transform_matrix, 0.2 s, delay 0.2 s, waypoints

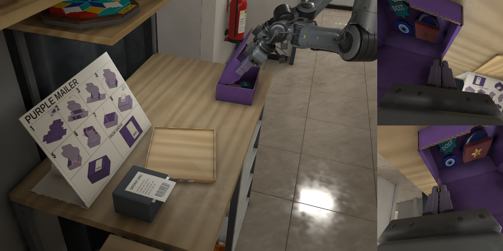R 370 -87 138, 59 -2 -81, 9 99 5, 7. L 369 88 139, 59 2 -81, -10 99 -5, 7. Base. Camera 214 1343 771, 22 -78 -58, -96 -28 1
right matrix: -0.801 0.092 0.591 0.370 0.102 0.995 -0.016 -0.087 -0.589 0.048 -0.806 0.138; gripper: 0.007
left matrix: -0.800 -0.103 0.590 0.369 -0.112 0.993 0.021 0.088 -0.589 -0.049 -0.807 0.139; gripper: 0.007
base: 0.000 0.000 0.000

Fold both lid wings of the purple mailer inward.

right matrix: -0.590 0.073 0.804 0.354 0.105 0.994 -0.013 -0.087 -0.801 0.076 -0.594 0.113; gripper: 0.006
left matrix: -0.587 -0.085 0.805 0.353 -0.108 0.994 0.026 0.089 -0.803 -0.072 -0.592 0.114
base: 0.000 0.000 0.001
